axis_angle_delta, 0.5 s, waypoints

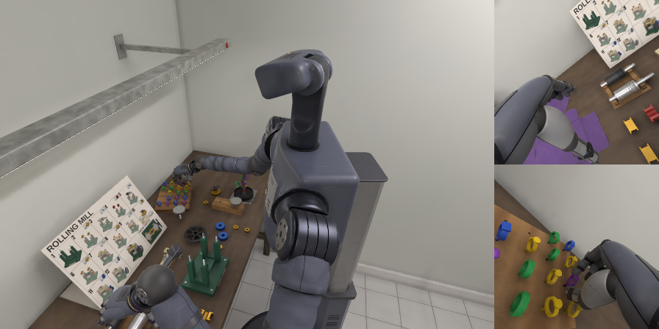R 541 -620 48, 19 -22 -96, 94 -25 25, 8, tips 15 31 124, 15 65 125, 6 43 74, -10 40 66, -21 39 60. L 455 239 289, 0 0 -100, -95 30 0, 96, tips 15 12 123, 21 -106 124, 4 -106 125, -13 -107 122, -28 -104 102. Base. Camera 190 622 981, -1 -84 -55, -100 0 1

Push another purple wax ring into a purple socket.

right position: -0.5 0.4 3.1; rotation: -0.64 0.68 -0.35 1.4; gripper: 0.0; thumb: 0.0 0.6 -0.1; index: 0.0 -0.6 -0.1; middle: 0.0 0.0 -0.5; ring: 0.0 0.0 -0.5; little: 0.1 0.0 -0.5
base: 0.0 0.0 0.0
